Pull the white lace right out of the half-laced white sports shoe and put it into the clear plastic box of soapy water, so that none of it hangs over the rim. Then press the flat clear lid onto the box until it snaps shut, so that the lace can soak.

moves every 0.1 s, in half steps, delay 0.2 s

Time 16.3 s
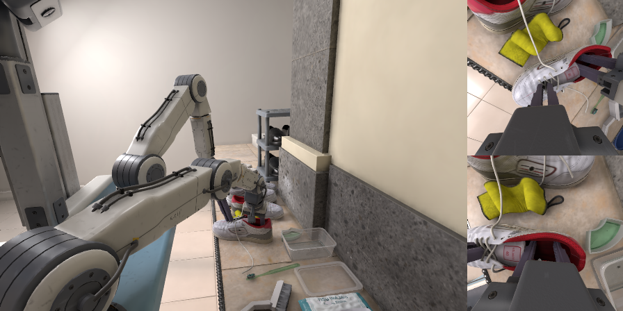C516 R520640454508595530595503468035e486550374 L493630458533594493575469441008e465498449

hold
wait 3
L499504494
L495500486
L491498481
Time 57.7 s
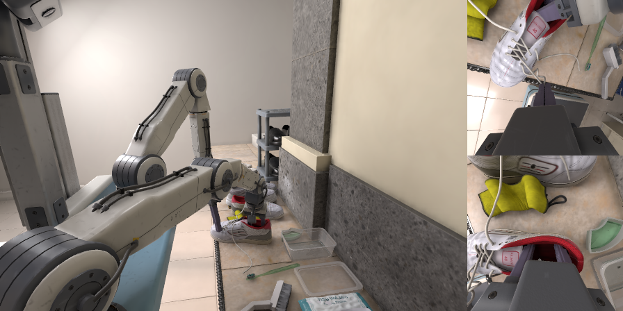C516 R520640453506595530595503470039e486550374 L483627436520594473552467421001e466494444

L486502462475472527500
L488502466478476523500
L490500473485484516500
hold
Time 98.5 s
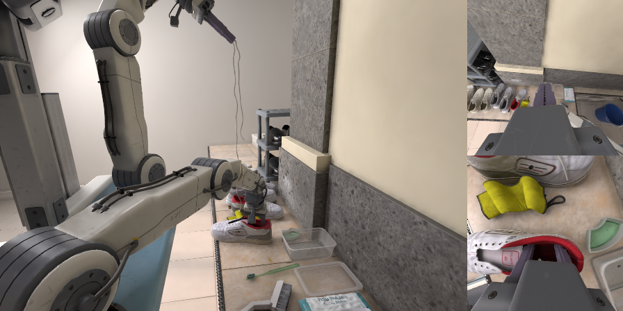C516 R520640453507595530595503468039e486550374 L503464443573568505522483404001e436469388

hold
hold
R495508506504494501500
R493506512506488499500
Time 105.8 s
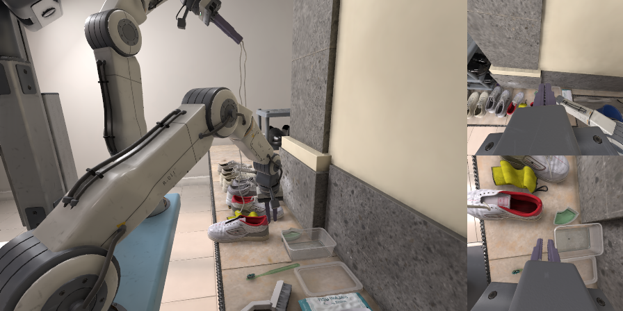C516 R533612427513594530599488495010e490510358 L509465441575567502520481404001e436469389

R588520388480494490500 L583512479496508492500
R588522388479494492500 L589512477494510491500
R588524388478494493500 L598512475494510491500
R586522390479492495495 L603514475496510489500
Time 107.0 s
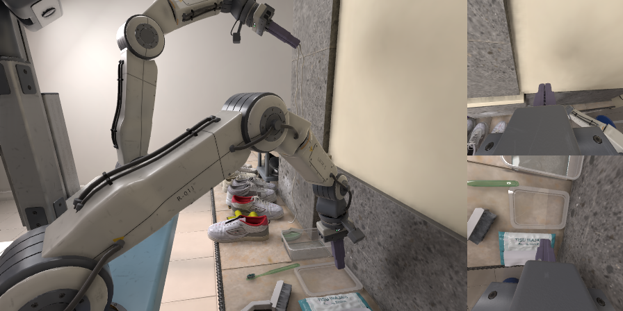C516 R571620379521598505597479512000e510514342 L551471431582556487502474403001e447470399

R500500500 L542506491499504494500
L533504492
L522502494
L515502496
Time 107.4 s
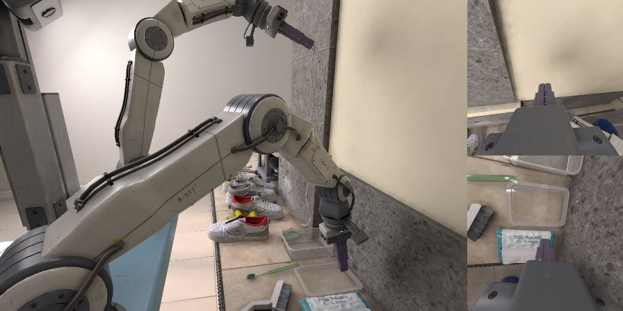C516 R572620378521598504597479512000e510514342 L560472429583553485499473404001e452471402

L507500498501500498500
L504500498
hold
hold
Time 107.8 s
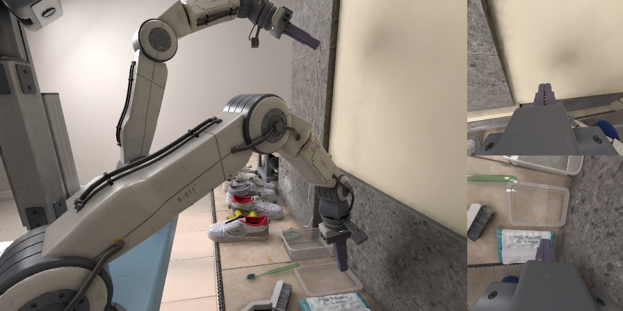C516 R572620378521598503597479512000e510514342 L563472428584552484498473404001e454471402

hold
hold
hold
hold
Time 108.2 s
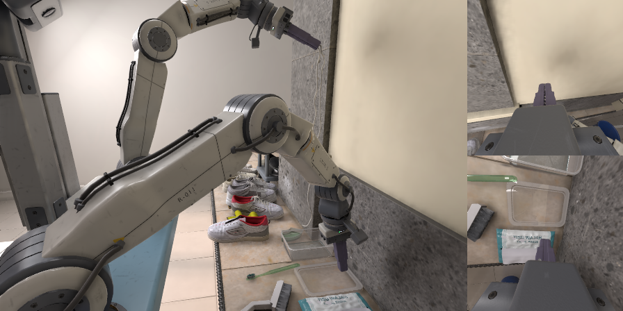C516 R572620378521598503597479512000e510514342 L563472428584552484498474404001e454471402

hold
hold
hold
hold
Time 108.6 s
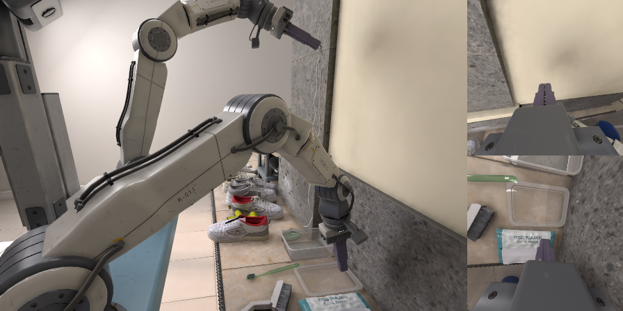C516 R572620378521598504597479512000e510514342 L563472428584552484498474404001e454471402

hold
hold
hold
hold
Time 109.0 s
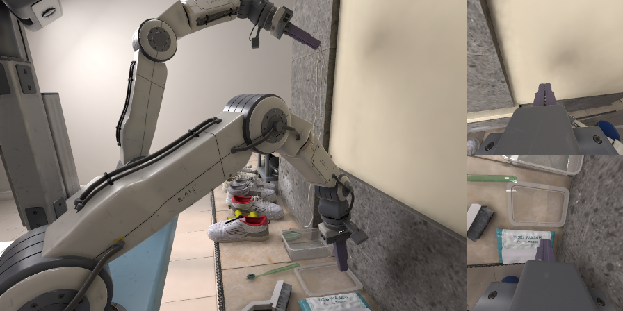C516 R572620378521598504597479512000e510514342 L563472428584551484498474404001e454471402

hold
hold
hold
hold
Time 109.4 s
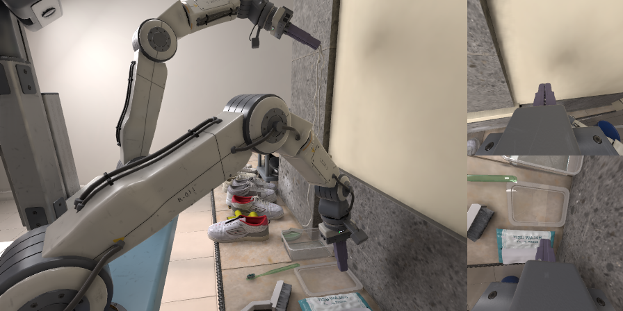C516 R572620378521598504597479512000e510514342 L563472428584552484498474404001e454471402

hold
hold
hold
hold
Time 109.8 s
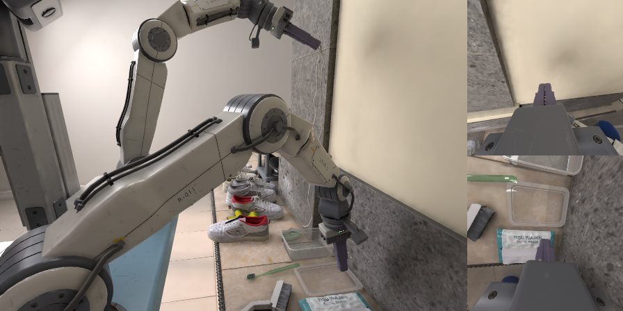C516 R572620378521598504597479512000e510514342 L563472428584552484498474404001e454471402

hold
hold
hold
hold
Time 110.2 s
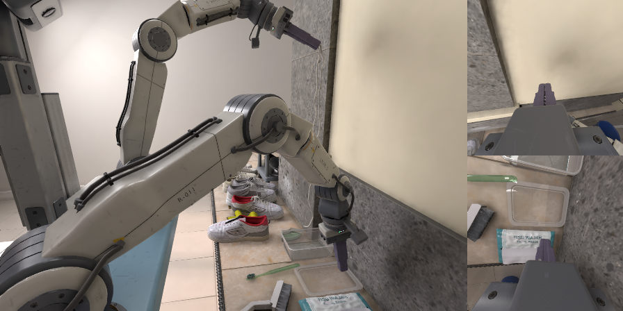C516 R572620378521598504597479512000e510514342 L563472428584552484498474404001e454471402

hold
hold
hold
L498524499499502502500
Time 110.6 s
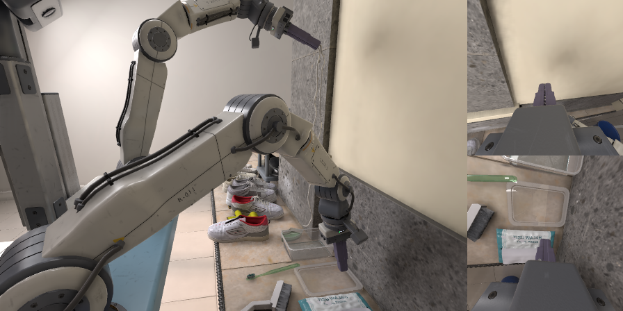C516 R572620378521598504597479512000e510514342 L563472428584552484498474404001e454471402

L500548497500502503500
L501570496499502504500
L502580494501502506500
L501584496501502506500
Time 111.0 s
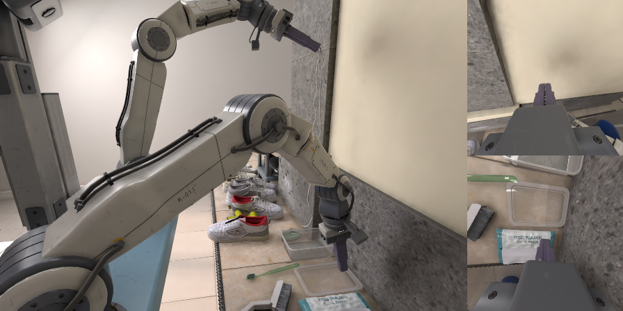C516 R572620378521598503597479512000e510514342 L563475428584552484498474404001e453471402

L500586497502502507500
L497588500502502507500
L498590503504504505500
L498592506504504505500
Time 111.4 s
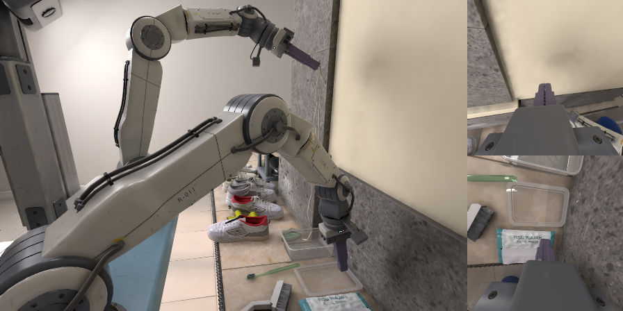C516 R572620378521598503597479512000e510514342 L563488427582554483497474404001e450470400

L498590506504502505500
L499592504504502505500
L499590504506502505500
L499592504506504505500
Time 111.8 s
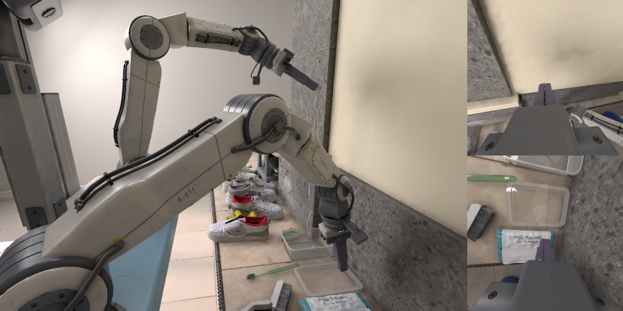C516 R572620378521598504597479512000e510514342 L563503428580557482496476403001e450470400

L498592503
L499592502504504505500
L499590502504502505500
L499590502505502506500
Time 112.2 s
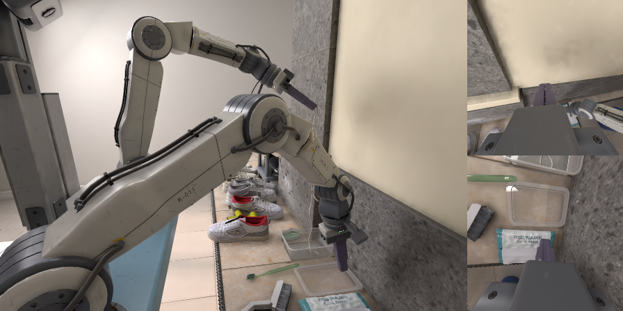C516 R572620378521598504597479512000e510514342 L563518428579559483495478403001e452470401

L499590502505502506500
L499584502505504504500
L500572500505504504500
L500550500503502502500
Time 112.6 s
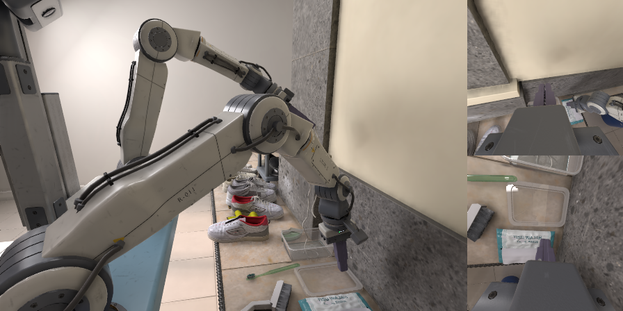C516 R572620378521598504597479512000e510514342 L563533429576562483494480402001e455471402

hold
hold
hold
hold
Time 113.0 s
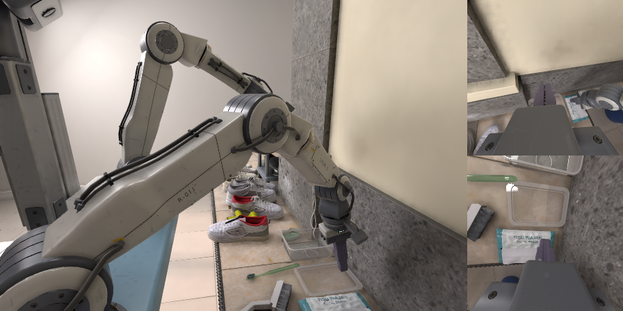C516 R572620378521598504597479512000e510514342 L563542429575564483493482402001e458472404

hold
L499524502502500501500
L499550502503502502500
L499574502504502505500
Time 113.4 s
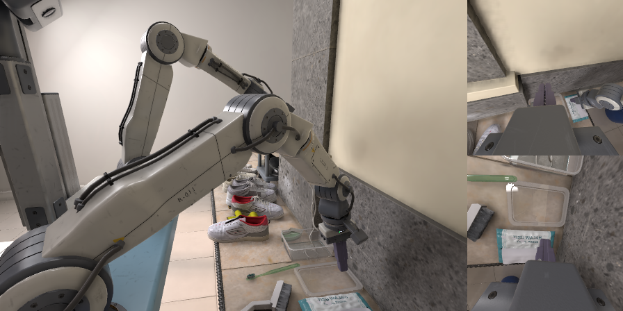C516 R572620378521598504597479512000e510514342 L563542429575564483493482402001e458472404

L500582500504504505500
L500586500504502505500
L500588500505502506500
L500588500507500508500
